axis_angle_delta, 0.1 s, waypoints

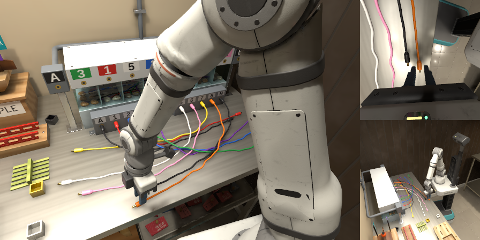R 312 248 45, -11 5 -99, -95 -30 8, 21. Base. Camera -1 259 615, 71 -25 -65, -28 -96 7

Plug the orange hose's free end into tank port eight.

position: -0.2 0.0 -2.1; rotation: 0.15 0.08 -0.99 0.5
base: 0.1 0.0 0.0
